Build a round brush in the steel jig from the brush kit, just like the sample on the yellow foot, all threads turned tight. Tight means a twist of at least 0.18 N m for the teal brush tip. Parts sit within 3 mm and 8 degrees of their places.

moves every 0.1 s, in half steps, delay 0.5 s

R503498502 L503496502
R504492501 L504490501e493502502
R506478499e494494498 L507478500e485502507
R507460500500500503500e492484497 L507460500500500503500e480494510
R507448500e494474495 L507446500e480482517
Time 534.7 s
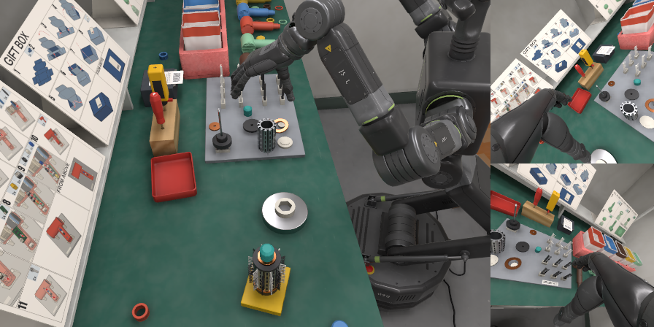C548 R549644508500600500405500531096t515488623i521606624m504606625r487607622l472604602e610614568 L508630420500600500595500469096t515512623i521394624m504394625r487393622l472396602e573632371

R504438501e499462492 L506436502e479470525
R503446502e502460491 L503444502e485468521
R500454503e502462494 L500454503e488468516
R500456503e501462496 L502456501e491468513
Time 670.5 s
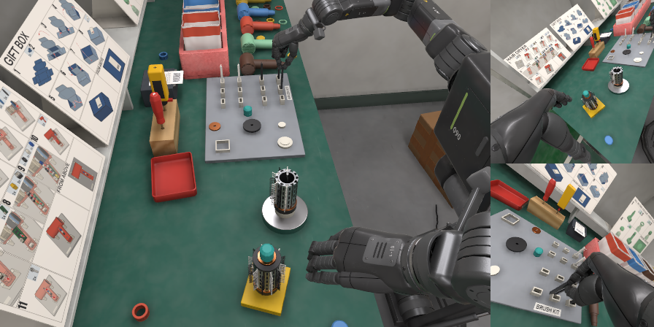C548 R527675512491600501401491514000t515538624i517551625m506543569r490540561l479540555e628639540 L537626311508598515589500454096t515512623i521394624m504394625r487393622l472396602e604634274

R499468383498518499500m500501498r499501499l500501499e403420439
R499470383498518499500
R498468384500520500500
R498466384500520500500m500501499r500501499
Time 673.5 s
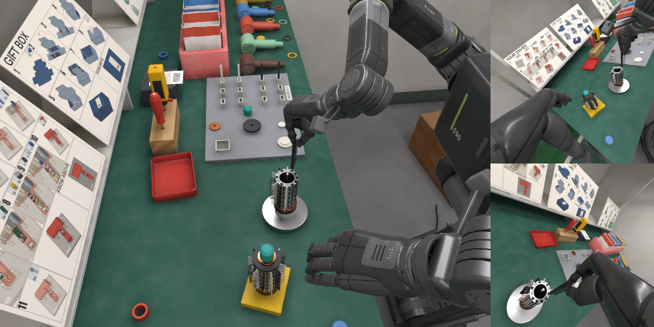C548 R525647399493600506428491569000t515538624i517551625m506545562r490542556l478542551e570589454 L537626310508598516589500454096t515512623i521394624m504394625r487393622l472396602e605633273

hold
hold
hold
hold
hold
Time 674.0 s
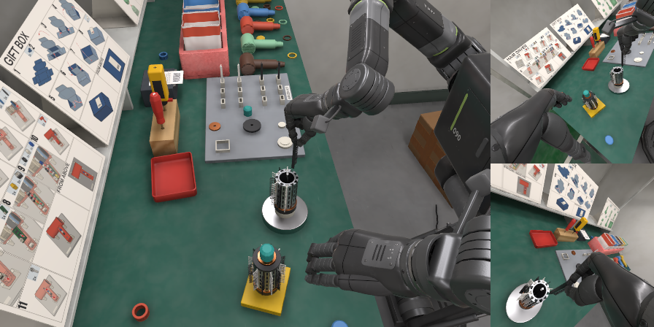C548 R525647399493600506428491569000t515538624i517551625m506545562r490542556l478542551e570589454 L537626310508598516589500454096t515512623i521394624m504394625r487393622l472396602e605633273

hold
R502502501498498499500
R499504502498496499500
R499508502
R500508503
R503508502
R503506502499500502500
R503508502
R500508503
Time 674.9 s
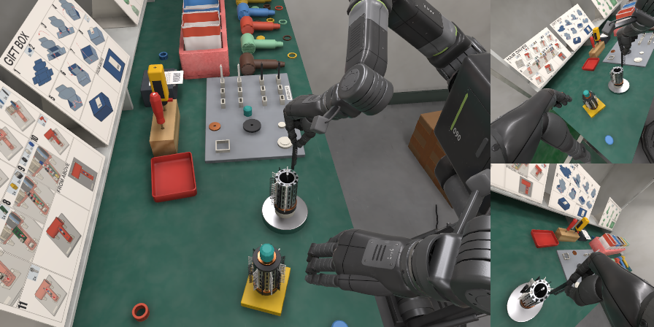C548 R525648399494600505427492568000t515538624i517551625m506545562r490542556l478542551e569589455 L537626310508598516589500454096t515512623i521394624m504394625r487393622l472396602e605633273

hold
hold
R503498502
hold
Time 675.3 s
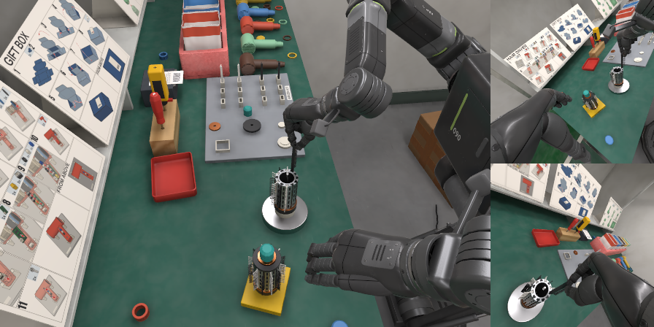C548 R525650399493600505427492567000t515538624i517551625m506545562r490542556l478542551e569590455 L537626310508598516589500454096t515512623i521394624m504394625r487393622l472396602e605633273

hold
R500522503500484500500
R499548504500470500500t503513495i502489496r500501499
R499564504500460500500
R499562504500458500500
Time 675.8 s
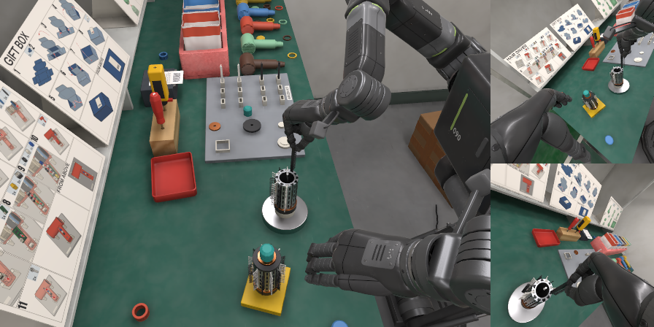C548 R525651399493600505427492568000t515538624i517551625m506545562r490542556l478542551e569591455 L537626310508598516589500454096t515512623i521394624m504394625r487393622l472396602e605633273

R500552503500458500500
R502538504500460500500
R499522504498462499500
R496512505498462499500
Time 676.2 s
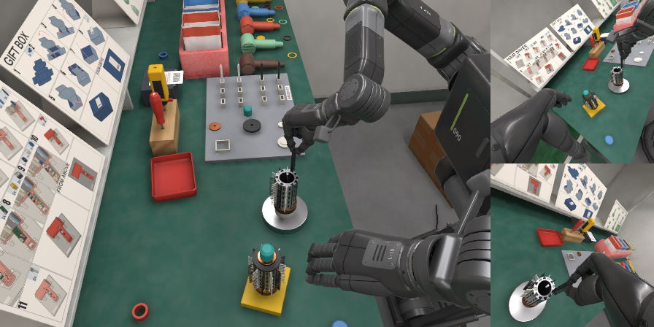C548 R525655399493600505421492560000t515538624i517551625m506545562r490542556l478542551e567592457 L537626310508598516589500454096t515512623i521394624m504394625r487393622l472396602e605633273

R492504507499462502500t501511496i502487495
R491502506499462502500
R491498506500462500500
R491498506500462500500
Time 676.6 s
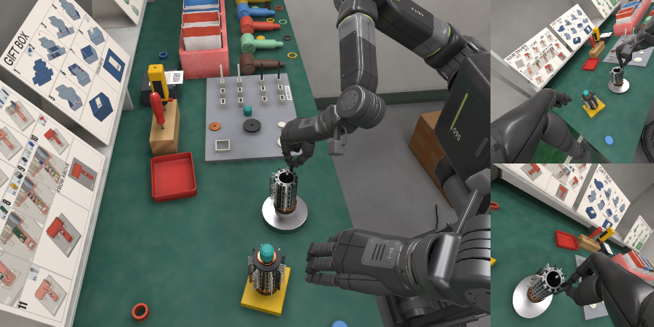C548 R524667399492600503406492533000t516539624i517552626m506545562r490543556l478542551e565597466 L537626310508598516589500454096t515512623i521394624m504394625r487393622l472396602e605633273

R492498504500462500500
R492496504499464502500t500509497i501491497e507508535
R496494502497476500500t500503499i501497499
R499492502t500499500i500501500
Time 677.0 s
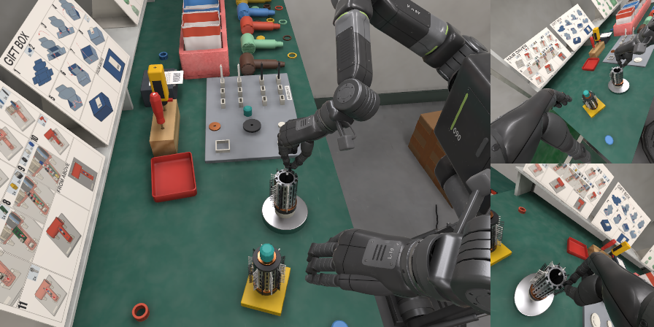C548 R523668400492600500401492511000t516539624i517552626m506545562r490543556l478542551e565599473 L537626310508598516589500454096t515512623i521394624m504394625r487393622l472396602e605633273

Rt500499500i500501500
R502494501500500500500t500498500i499502500
Rt500498500
Rt500494500i499507500m500500502r500499501l500499501
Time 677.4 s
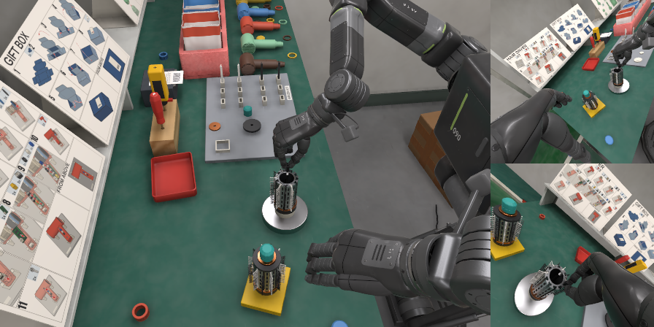C548 R521668400492600498401492485000t516539624i516552626m506545562r490543556l478542551e565601481 L537626310508598516589500454096t515512623i521394624m504394625r487393622l472396602e605633273

R502498504t500494500i499508499r500499502l500499504
Rt499496500m500499507r500498506l500499503
Rt499500500m500497506r500499504l501499505
R502496501m500499507l501499504
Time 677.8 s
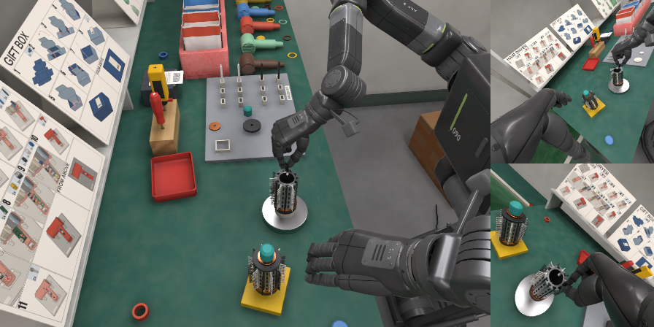C548 R520667400492600497402492481000t516537624i516554626m506545562r490543556l478542551e566601482 L537626310508598516589500454096t515512623i521394624m504394625r487393622l472396602e605633273

R502480501m500500505r500498503l501499504
R501466508m500500502r500498503
R497466535500502500500m500500502r500499503
R489478566500504500500l500500501
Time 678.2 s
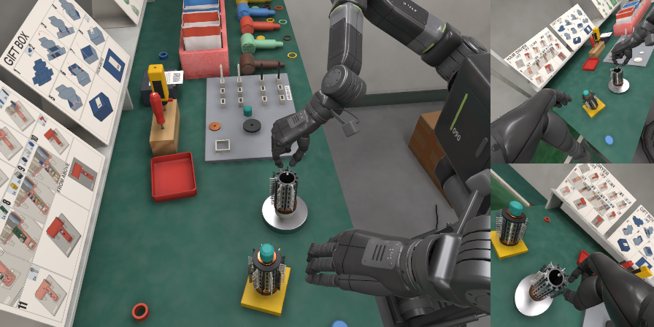C548 R520667400492600497402492481007t516531624i516561625m506545566r490541559l478540554e566601482 L537626310508598516589500454096t515512623i521394624m504394625r487393622l472396602e605633273

R482492596500506500500r500501501
R479502613500508500500r500501501
R477508619500508500500r500501501e540518584
R475510621500508500500
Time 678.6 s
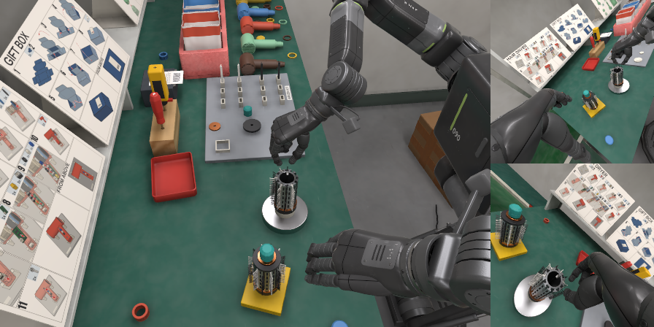C548 R520664400492600497402492481006t515532624i515562625m506543573r490539563l479539559e567600483 L537626310508598516589500454096t515512623i521394624m504394625r487393622l472396602e605633273

R477508619500506500500r500500501
R478510621500506500500
R478510621502508501500
R475510621502508501500
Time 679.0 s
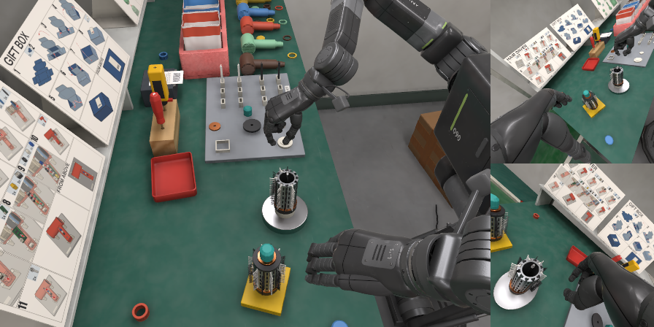C548 R517662417492600498402492484006t515532624i515562625m506543574r490540565l479539560e572602496 L537626310508598516589500454096t515512623i521394624m504394625r487393622l472396602e605633274

R475508621500508500500e548530553
R475508621500508500500e545524543
R477508619500508500500
R477508619502508501500
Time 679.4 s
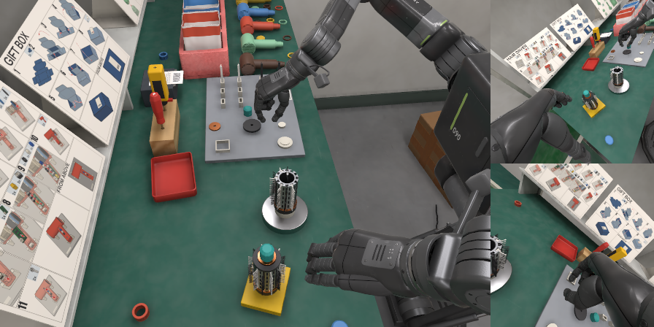C548 R511664443492600498401492489006t515532624i515562625m506543574r490540566l479539560e583609515 L537626310508598516589500454096t515512623i521394624m504394625r487393622l472396602e605633273

R478508618502508501500
R477508619502508501500
R475508618500506500500
R474508620500508500500e518516513
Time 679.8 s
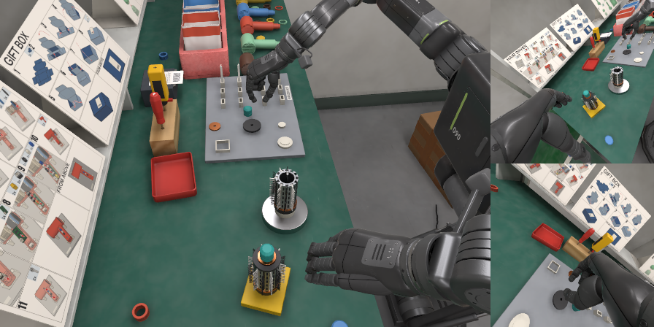C548 R506666464492600498401492494006t515532624i515562625m506543574r490540566l479539560e590614523 L537626310508598516589500454096t515512623i521394624m504394625r487393622l472396602e605633273

R475508618500508500500e513514509
R477508619502508501500e508510506
R478510618502508501500
R477510615502508501500
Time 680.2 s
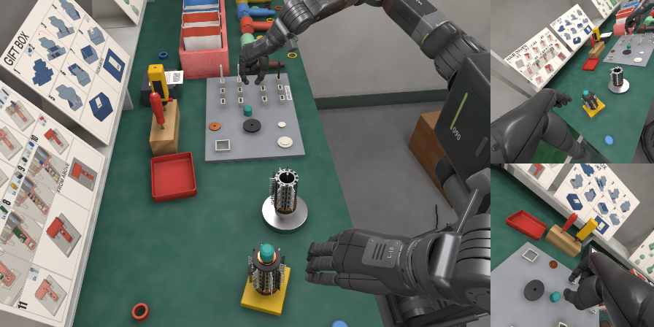C548 R501668487491600499400491499006t515532624i515562625m506543574r490540566l479539560e597620529 L537626311508598516589500454096t515512623i521394624m504394625r487393622l472396602e605633273

R479516599502506501500
R484524580502506501500
R492530544t500499500
R498530516
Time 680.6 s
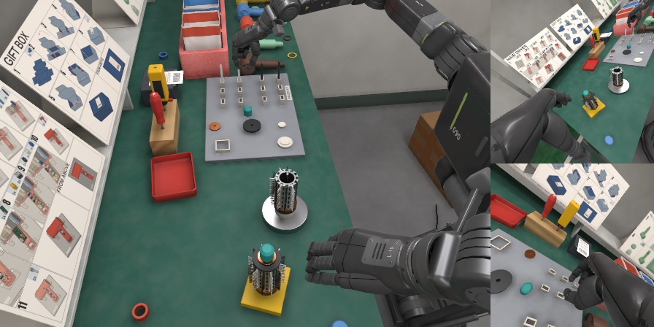C548 R496670511492600500400492504006t515532624i515562625m506543574r490540566l479539560e600623531 L537626311508598516589500454096t515512623i521394624m504394625r487393622l472396602e605633273

R502520501
hold
hold
hold
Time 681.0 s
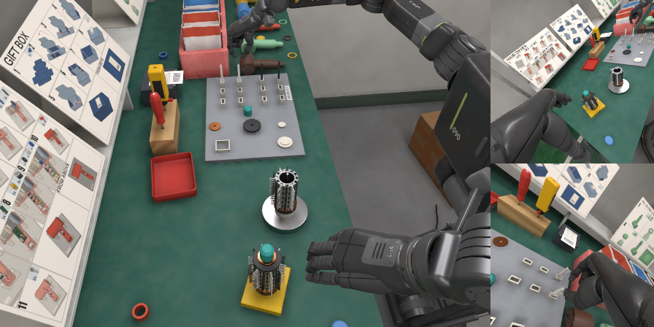C548 R491674531492600501401492509006t515532624i515562625m506543574r490540566l479539560e598626531 L537626311508598515589500454096t515512623i521394624m504394625r487393622l472396602e605633273

hold
hold
R501496496
hold
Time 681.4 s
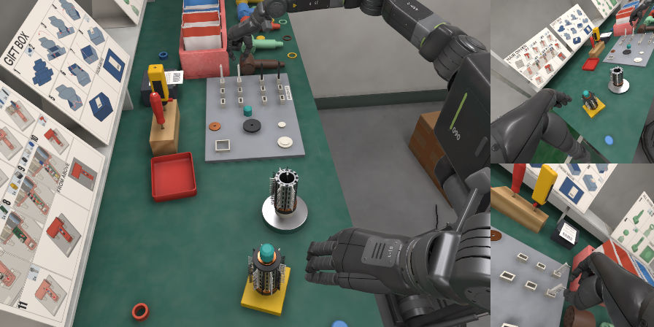C548 R491678533491600501401491509007t515531624i515562625m506543574r490540566l479539560e597627531 L537626311508598516589500454096t515512623i521394624m504394625r487393622l472396602e605633273

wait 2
R503508500
R503520500498500499500t500502500i500499500
R503528500t500504500i500497500
R502526501
Rt500504500i500497500
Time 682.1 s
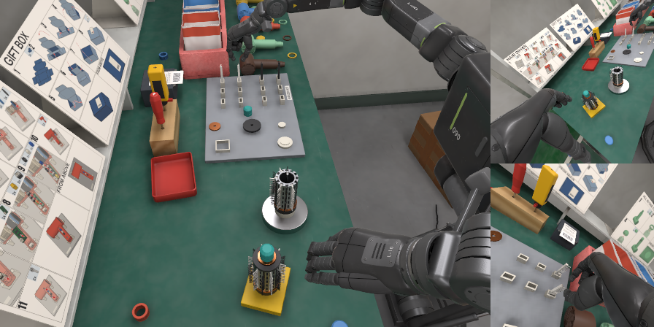C548 R491678533491600501401491509007t515531624i515562625m506543574r490540566l479539560e597627531 L537626311508598516589500454096t515512623i521394624m504394625r487393622l472396602e605633273

R503504500t500503500i500497500
Rt500503500i500497500
Rt500503500i500496500
Rt500503500i500496500
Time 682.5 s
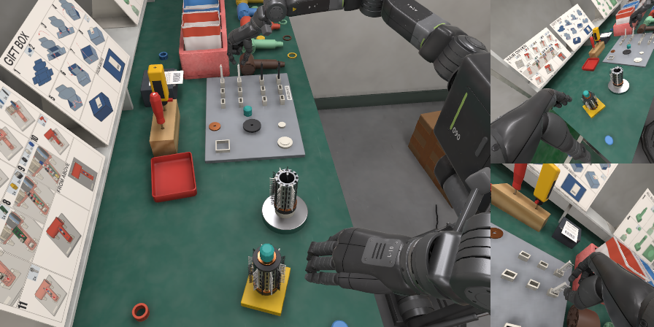C548 R491682533492600500401492509004t515533624i516561625m506543574r490540566l479539560e597628531 L537626311508598516589500454096t515512623i521394624m504394625r487393622l472396602e605633273

Rt500503500i500496500
Rt500504500i501496500
Rt500502499i500497499
Rt501507497i501493497m500500498r500501498l500500498
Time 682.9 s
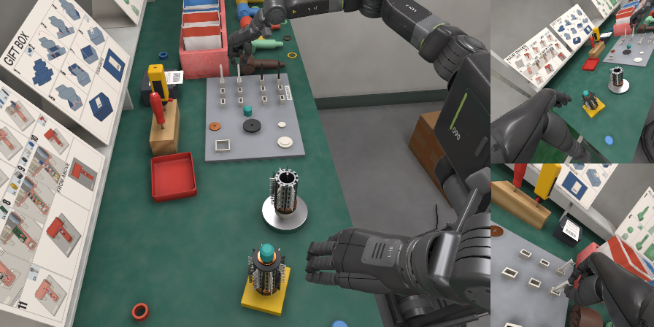C548 R491684533492600500401492509000t515537624i516557625m506543574r490540566l479539560e597629531 L537626311508598516589500454096t515512623i521394624m504394625r487393622l472396602e605633273

Rt501512495i502488495m500500497r500500497l501500497
Rm500500497
Rm500500497r500500497l501501497
Rm500500497r500500497
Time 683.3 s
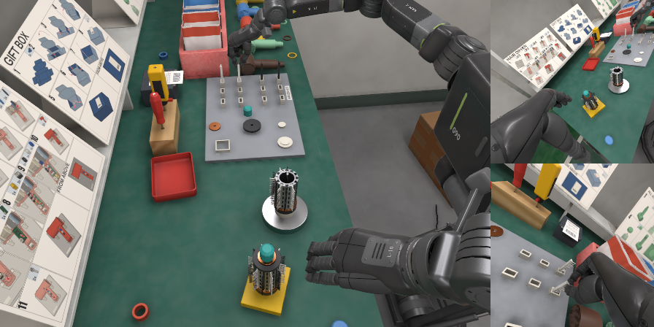C548 R491684533492600500401492509000t515539625i516555626m506543574r490540566l479539560e597629531 L537626311508598516589500454096t515512623i521394624m504394625r487393622l472396602e605633273

Rm500500497r500500497l500500498
R501496498m500500497r500500497l500500498
R501484498
R501470498m500500497r500501497l500501498
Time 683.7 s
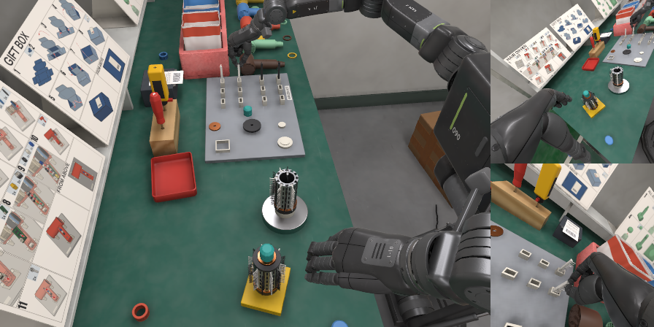C548 R491684533492600500401492509000t515540624i516553625m506543571r490540563l479539557e597629531 L537626311508598516589500454096t515512623i521394624m504394625r487393622l472396602e605633273

R503460492502502501500
R507460480t502511496m500500497l500501498e507480500
R514464451500506500500m500501498r499501499
R521470424500512500500
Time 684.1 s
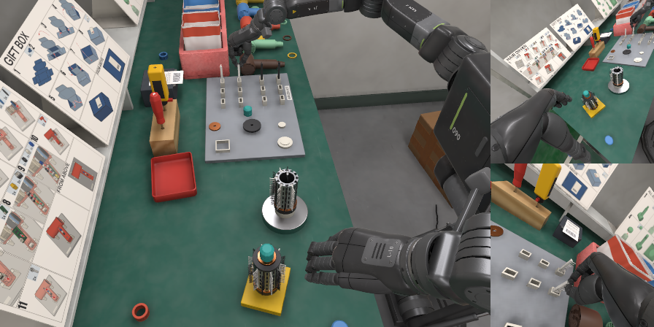C548 R491684533492600500401492509000t515540624i516553625m506544567r491540559l479540554e597629531 L537626311508598516589500454096t515512623i521394624m504394625r487393622l472396602e605633273

R527472399500516500500
R530470388500516500500m500501499r500501499l500501499
R531470384498516499500
R529470383498516499500e481464481
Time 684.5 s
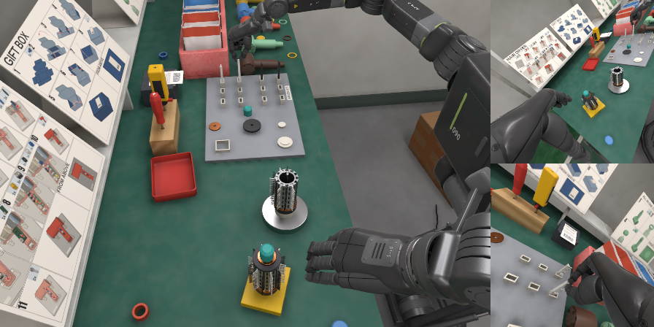C548 R492677530491600501401491511000t515540624i516553625m506544564r491541557l479541552e598627531 L537626311508598515589500454096t515512623i521394624m504394625r487393622l472396602e605633273

R529470383498518499500
R531470384501518498500
R532470382501518498500
R532468382500516500500
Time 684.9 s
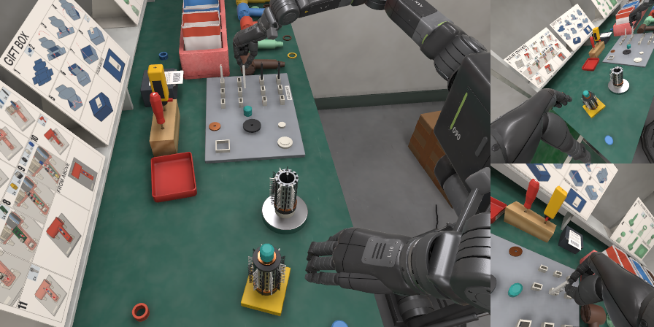C548 R497672510491600502403491520000t515540624i516553625m506545563r490542556l478542551e600623531 L537626311508598515589500454096t515512623i521394624m504394625r487393622l472396602e605633273

R532470382498516499500
R531470384498516499500e450448433
R531472384498516499500e448444422
R531470384500516500500
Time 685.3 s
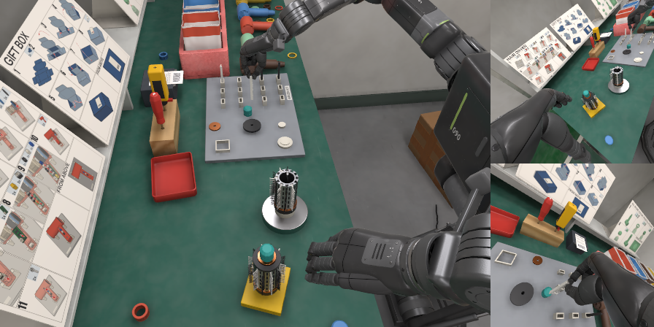C548 R503666488492600503406491532000t515540624i516553625m506546563r490542556l478542550e595616527 L537626311508598516589500454096t515512623i521394624m504394625r487393622l472396602e605633273

R531470384500518500500
R531470384500518500500
R531470384498516499500
R531470387498516499500
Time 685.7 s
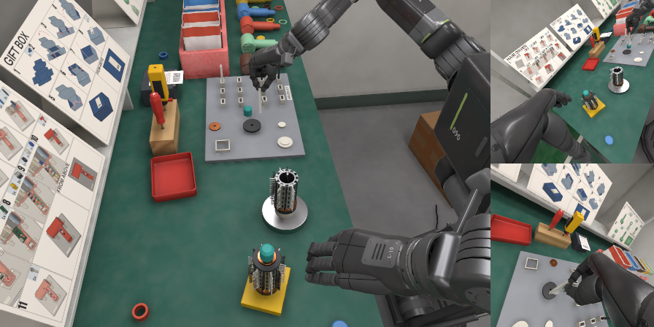C548 R509660464492600504410491542000t515540624i516553625m506546563r490542556l478542550e586607516 L537626311508598515589500454096t515512623i521394624m504394625r487393622l472396602e605633273

R531470387500516500500e474466387
R531470387500516500500e481470381
R532470389500516500500e488476382
R530472395498516499500
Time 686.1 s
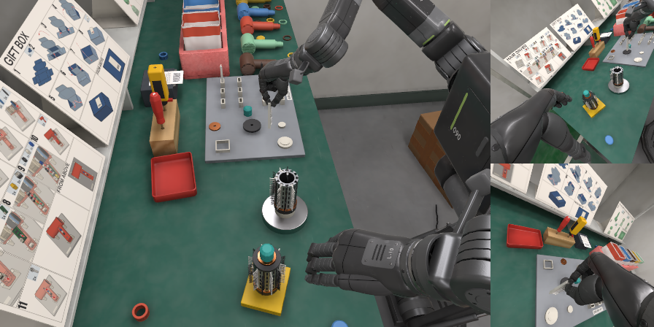C548 R514655441492600505416491553000t515540624i516553625m506546563r490542556l478542550e576598498 L537626310508598516589500454096t515512623i521394624m504394625r487393622l472396602e605633273

R525478412498514499500
R521484431500510500500
R514490458500506500500
R508496479500504500500
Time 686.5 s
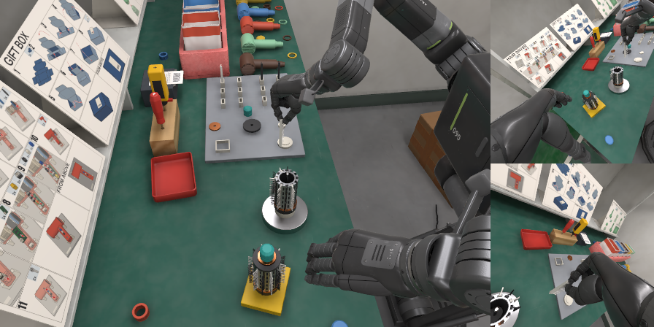C548 R521649415493600505423491563000t515540624i516553625m506546563r490542556l478542550e570590471 L537626310508598516589500454096t515512623i521394624m504394625r487393622l472396602e605633273

R504500491
R502504497
R503506500
R503508502
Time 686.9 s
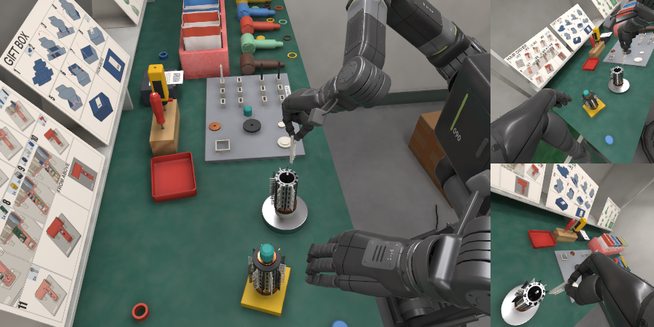C548 R525646401494600506428491568000t515540624i516553625m506546563r490542556l478542550e570589458 L537626310508598516589500454096t515512623i521394624m504394625r487393622l472396602e605633274

hold
hold
hold
hold
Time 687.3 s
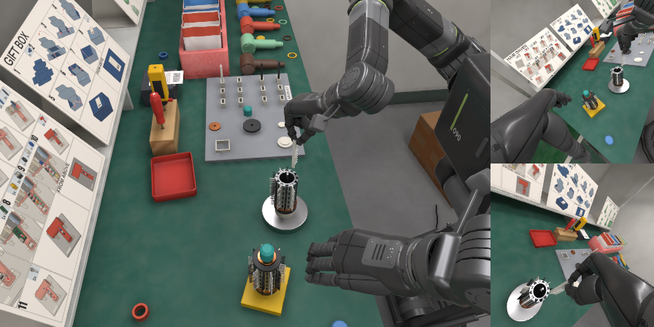C548 R525646399494600506429492570000t515540624i516553625m506546563r490542556l478542550e569590453 L537626310508598516589500454096t515512623i521394624m504394625r487393622l472396602e605633274

R502498501
hold
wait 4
R502500504500496503500
R504504505501492506500
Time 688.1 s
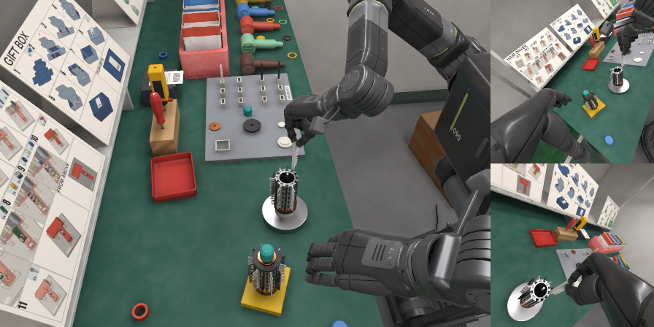C548 R525647399494600506429492569000t515540624i516553625m506546563r490542556l478542550e569590453 L537626310508598516589500454096t515512623i521394624m504394625r487393622l472396602e605633274

R504506505499492504500
R502506504
R500506503
R500508503
R503510502
R503510502
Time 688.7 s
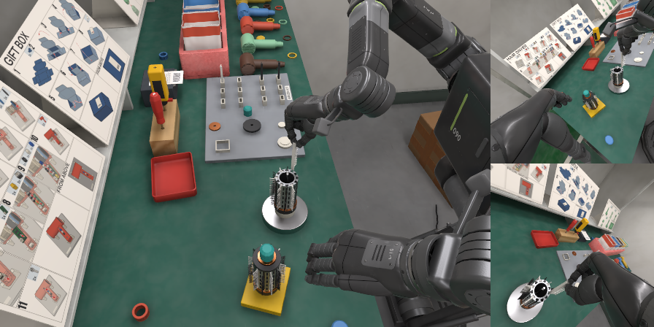C548 R525648399492599506426490567000t515540624i516553625m506546563r490542556l478542550e569590454 L537626310508598516589500454096t515512623i521394624m504394625r487393622l472396602e605633274

hold
hold
hold
hold
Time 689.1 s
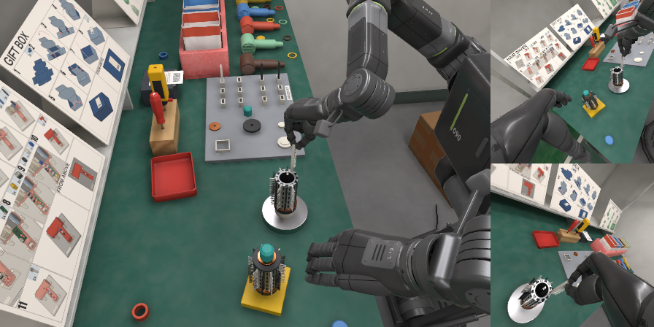C548 R525650399492599506426490566000t515540624i516553625m506546563r490542556l478542550e569590455 L537626310508598516589500454096t515512623i521394624m504394625r487393622l472396602e605633274

hold
R502498504
R504498505
hold
R502498504
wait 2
R500524503500484500500
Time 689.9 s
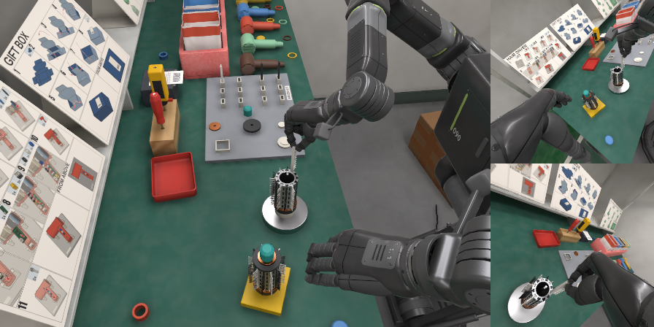C548 R525651399492599506426490566000t515540624i516553625m506546563r490542556l478542550e568591455 L537626310508598516589500454096t515512623i521394624m504394625r487393622l472396602e605633274

R500548503500468500500
R501564506500460500500
R501560506500460500500
R502552504500460500500
R502538504500460500500
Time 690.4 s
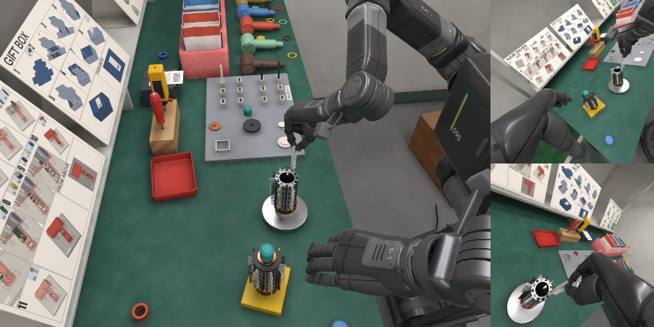C548 R525651399492599506426490566000t515540624i516553625m506546563r490542556l478542550e568591455 L537626310508598516589500454096t515512623i521394624m504394625r487393622l472396602e605633274

R499522504499460502500
R495510506499460502500e502506541
R494506508500460500500e505504544
R491500508500462500500
